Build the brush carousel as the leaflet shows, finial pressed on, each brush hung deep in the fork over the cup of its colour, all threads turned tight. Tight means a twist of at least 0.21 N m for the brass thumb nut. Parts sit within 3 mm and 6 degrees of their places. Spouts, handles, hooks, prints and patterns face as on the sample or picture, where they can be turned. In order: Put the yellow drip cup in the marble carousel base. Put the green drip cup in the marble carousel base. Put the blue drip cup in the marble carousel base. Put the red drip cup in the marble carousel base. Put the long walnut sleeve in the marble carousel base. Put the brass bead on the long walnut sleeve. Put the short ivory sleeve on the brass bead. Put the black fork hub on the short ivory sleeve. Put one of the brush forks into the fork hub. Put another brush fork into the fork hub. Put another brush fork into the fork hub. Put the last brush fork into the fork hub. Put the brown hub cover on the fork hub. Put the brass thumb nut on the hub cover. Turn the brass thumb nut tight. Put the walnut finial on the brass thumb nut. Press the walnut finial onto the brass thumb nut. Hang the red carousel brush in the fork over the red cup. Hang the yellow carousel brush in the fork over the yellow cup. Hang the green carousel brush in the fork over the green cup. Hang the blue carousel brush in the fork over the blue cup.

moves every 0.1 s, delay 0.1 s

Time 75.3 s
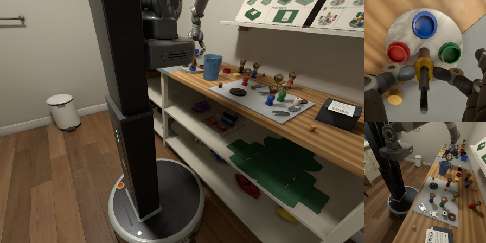C534 R525573578499600500402499519026t500473659i530594676m500522661r470606672e534457491

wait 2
R500500500
hold
Rt500506497m500492497r500501499
Rt500502499m500497499r500501500
Rt500499500m500501500
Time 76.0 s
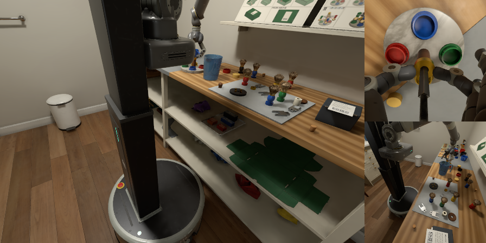C534 R525573578499600500402499519026t500473659i530594676m500523661r470605672e534457491

Rt500497500m500502500r500501499
Rt500496500m500504500
R500499499t500493500i500509496m500508500r500505497
R500498499t500496500i500517491r500512492
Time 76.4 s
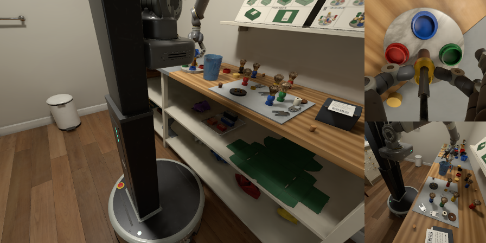C534 R525573578499600500402499519034t500469659i530596676m500526661r470607671e534457491

R500493500i500517490r500512491
R500485500i500516489r500511491e501494496
R501470499i500515489r500509492e500486492
R502458495500501500500t500505499i500512491m500496499r500509492e498477487
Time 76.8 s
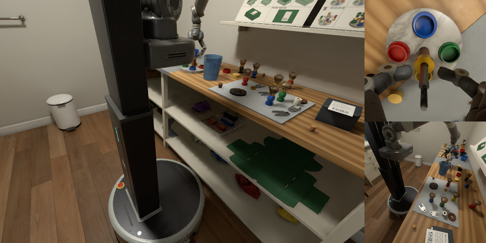C534 R525566578499600500402499519041t500467658i530617663m500531661r470617663e535453489

R506450487500504500500i500506495m500496498r500507494e498469480
R511451477499506500500t500504500i500502498m500496500r500506494e500466472
R517463464499510500500t500501499m500497499r500504496e504466465
R523477454499513500500t500501500m500499500r500503497
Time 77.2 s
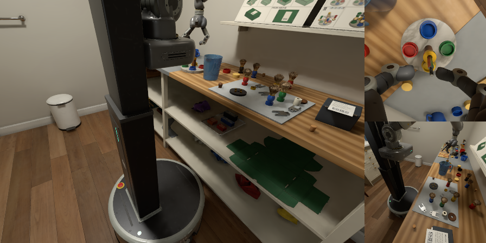C534 R530547568500600501404499528032t500471658i530624658m500527660r470621661e535439476

R526490449499514500500t500501499i500499501m500497499r500503497
R529498446499516500500t500499500i500501499m500500501r500505496
R531502447499516501500t500500501
R533502448499516501500t500500501i500501499
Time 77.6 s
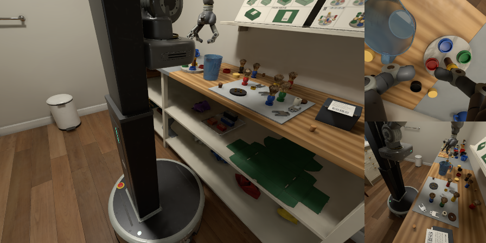C534 R543544545500600501413499550031t500471658i530624657m500526660r470622660e538427458

R535502449499516500500m500501500
R536501451499515500500e503488467
R538501452499515500500
R540502453499516500500r500502498
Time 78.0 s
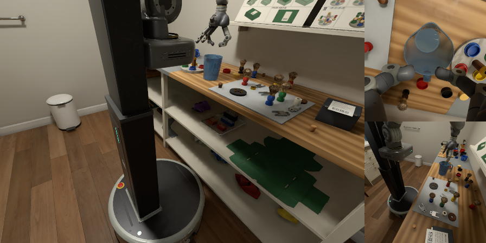C534 R559545523500600500427499569032t500471658i530625657m500527660r470623659e539421444

R541502455499516500500
R541501456499515500500
R543502456500515500500r500503497
R543502456500515500500
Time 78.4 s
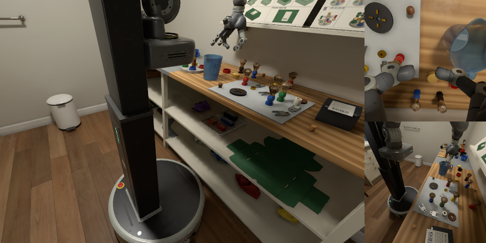C534 R578546504499600500446499584032t500471658i530625657m500527660r470623659e540419433

R543501456499516500500
R542501457499516499500
R542502457500515499500e509505481
R542502456500515500500e511507480
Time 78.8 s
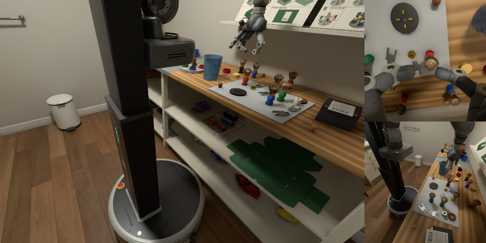C534 R597546485500600500468500595032t500471658i530625657m500527660r470623659e543421425

R543502455500515500500e511509483
R542501456499515499500e511509485
R541501457499516499500
R542502457500516500500
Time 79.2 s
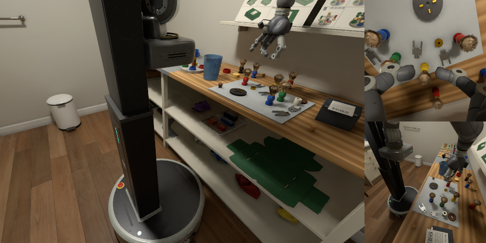C534 R616547466500600500491500600032t500471658i530625657m500527660r470623659e548425417

R543503456500515500500
R543504457499515499500
R541510458499515499500
R537520461500514499500
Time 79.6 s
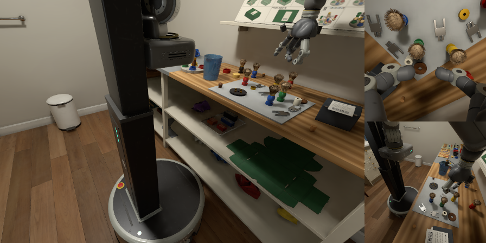C534 R635549447499600500515500599032t500471658i530625657m500527660r470623659e556433413

R531535468500511499500
R523547476500508499500
R513550487499505499500
R506546494
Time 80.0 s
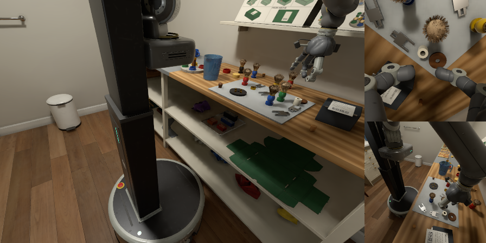C534 R646568436499600500528500596032t500471658i530625657m500527660r470623659e566447410

R501533500500500499500
R500520501
R500509501
hold
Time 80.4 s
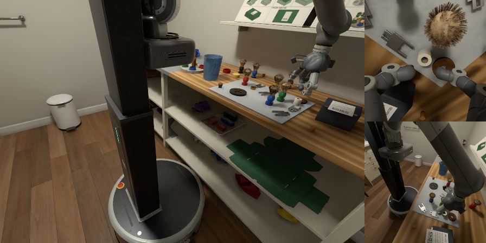C534 R647578435499600500528500596032t500471658i530625657m500527660r470623659e570453410

hold
hold
R499504500
R498509501e502505497
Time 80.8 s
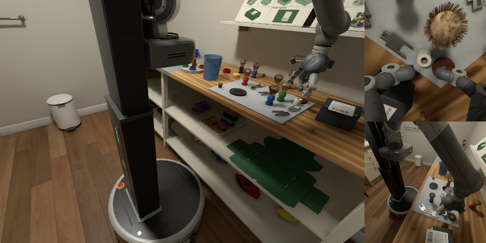C534 R647579435500600500528500596032t500471658i530625657m500527660r470623659e570453410

R498516501
R499519500
R500516500
R500509500
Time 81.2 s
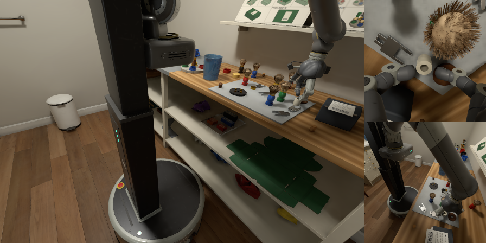C534 R646586436500600500528500596032t500471658i530625657m500527660r470623659e572457410

R500504500
R500501500
hold
Rt500504500m500496500r500502498
Rt500505500m500495500
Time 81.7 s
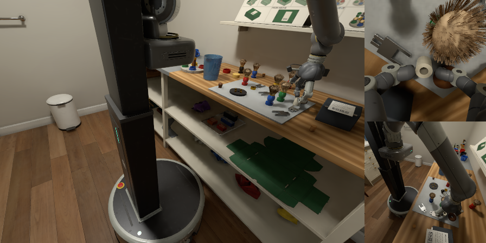C534 R646587436500600500528500596030t500472658i530625657m500526660r470622659e572458410

Rm500495500
Rt500504500m500495500
Rm500495500
Rt500500498i500499501m500497498
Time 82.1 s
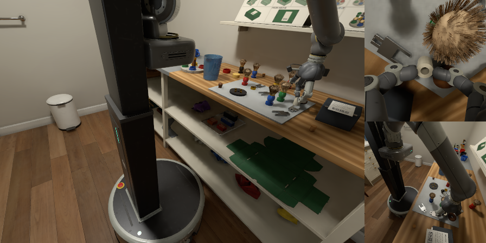C534 R646587436500600500528500596022t500476659i530625657m500522661r470622660e572458410

Rt500501498i500494505m500495497r500499500
Ri500493506r500498502
Rt500504499i500492506m500495499r500498502
Rt500504498i500492506m500494498r500498501
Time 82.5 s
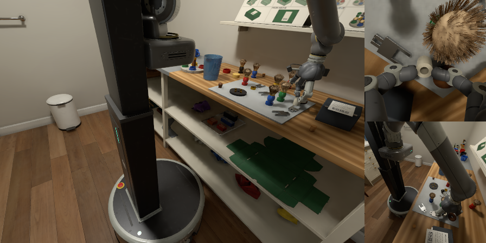C534 R646587436500600500528500596021t500475658i530618662m500520659r470618663e572458410

Rt500505498i500492506r500497502
Ri500492505m500493497r500496503
Rt500506498i500492505m500492497r500492505
R500497500t500507497i500492505m500491496r500492505
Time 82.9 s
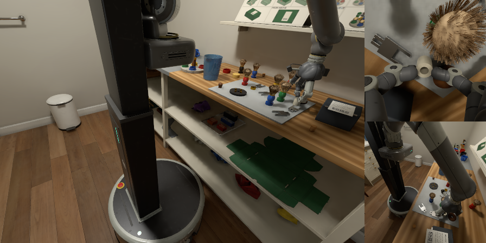C534 R646587436500600500528500596021t500475658i530608669m500520660r470613667e572458410

R500490500i500492505m500490496r500492505
R500477501i500492505r500492505
R499463502i500493504r500492505
R495452505
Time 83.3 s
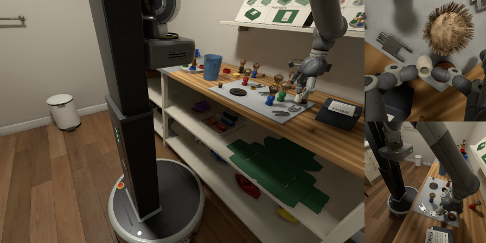C534 R646577436500600500528500596021t500476658i530599675m500520660r470602673e569452410

R490446511
R484447520
R476453530
R469464538
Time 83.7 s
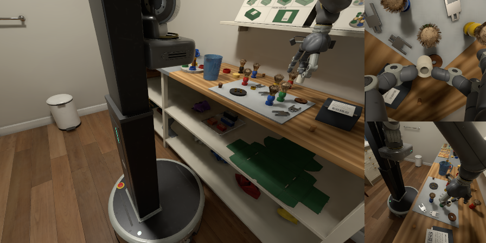C534 R639555444501600500528500596021t500476658i530597676m500520660r470600675e559436413

R465475543e479475514
R463485546e482480515
R462492547e484484518
R461496548e486487519
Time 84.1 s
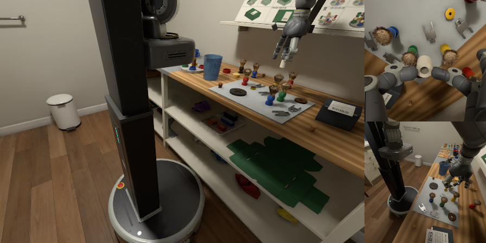C534 R623547464500600500528500596021t500476658i530597676m500520660r470600675e550426420

R461496547
R461496547
R461496547
R461496548
